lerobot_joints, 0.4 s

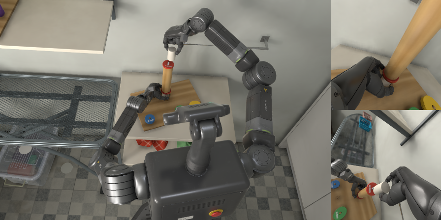R joints 105 23 -73 67 92 -76 -1, 609 -61 339, -1 0 -100, 68 73 -1, 18, tips 15 24 124, 16 68 126, 7 45 63, -10 42 56, -22 42 51. L joints 41 15 -42 81 43 -36 58, 602 -43 47, 6 -84 -55, -100 -8 0, 33, tips 15 -14 124, 15 -80 126, 7 -43 74, -10 -40 66, -22 -39 60. Torso joints 241. Base. Camera -281 202 1217, 55 -16 -82, -20 -98 6
{"right_j1.pos": 105.2, "right_j2.pos": 23.1, "right_j3.pos": -72.8, "right_j4.pos": 67.3, "right_j5.pos": 91.8, "right_j6.pos": -76.3, "right_j7.pos": -1.0, "right_grip.pos": 19, "right_thumb_x.pos": 15.5, "right_thumb_y.pos": 23.6, "right_thumb_z.pos": 124.3, "right_index_x.pos": 15.7, "right_index_y.pos": 68.1, "right_index_z.pos": 125.6, "right_middle_x.pos": 6.6, "right_middle_y.pos": 44.8, "right_middle_z.pos": 62.7, "right_ring_x.pos": -10.0, "right_ring_y.pos": 42.0, "right_ring_z.pos": 56.2, "right_little_x.pos": -21.9, "right_little_y.pos": 41.8, "right_little_z.pos": 50.7, "left_j1.pos": 41.2, "left_j2.pos": 14.7, "left_j3.pos": -42.1, "left_j4.pos": 80.8, "left_j5.pos": 43.2, "left_j6.pos": -36.2, "left_j7.pos": 58.3, "left_grip.pos": 34, "left_thumb_x.pos": 15.0, "left_thumb_y.pos": -13.7, "left_thumb_z.pos": 124.3, "left_index_x.pos": 15.0, "left_index_y.pos": -80.1, "left_index_z.pos": 125.5, "left_middle_x.pos": 6.6, "left_middle_y.pos": -43.4, "left_middle_z.pos": 73.7, "left_ring_x.pos": -9.9, "left_ring_y.pos": -40.3, "left_ring_z.pos": 66.2, "left_little_x.pos": -21.7, "left_little_y.pos": -39.1, "left_little_z.pos": 60.0, "t1.pos": 241.1, "forward.pos": 0.0, "left.pos": 0.0, "turn_left.pos": 0.0}

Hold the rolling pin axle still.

{"right_j1.pos": 104.5, "right_j2.pos": 22.4, "right_j3.pos": -73.1, "right_j4.pos": 69.3, "right_j5.pos": 90.4, "right_j6.pos": -75.1, "right_j7.pos": 1.3, "right_grip.pos": 3, "right_thumb_x.pos": 17.9, "right_thumb_y.pos": 46.3, "right_thumb_z.pos": 117.4, "right_index_x.pos": 18.4, "right_index_y.pos": 46.8, "right_index_z.pos": 119.2, "right_middle_x.pos": 6.6, "right_middle_y.pos": 44.8, "right_middle_z.pos": 62.6, "right_ring_x.pos": -10.0, "right_ring_y.pos": 43.0, "right_ring_z.pos": 55.3, "right_little_x.pos": -21.5, "right_little_y.pos": 41.8, "right_little_z.pos": 50.5, "left_j1.pos": 41.2, "left_j2.pos": 14.7, "left_j3.pos": -42.1, "left_j4.pos": 80.8, "left_j5.pos": 43.2, "left_j6.pos": -36.2, "left_j7.pos": 58.3, "left_grip.pos": 35, "left_thumb_x.pos": 14.7, "left_thumb_y.pos": -13.3, "left_thumb_z.pos": 124.3, "left_index_x.pos": 15.0, "left_index_y.pos": -79.3, "left_index_z.pos": 125.5, "left_middle_x.pos": 6.6, "left_middle_y.pos": -43.4, "left_middle_z.pos": 73.8, "left_ring_x.pos": -9.9, "left_ring_y.pos": -39.9, "left_ring_z.pos": 65.6, "left_little_x.pos": -21.5, "left_little_y.pos": -39.1, "left_little_z.pos": 60.0, "t1.pos": 241.2, "forward.pos": -0.1, "left.pos": 0.0, "turn_left.pos": 0.0}
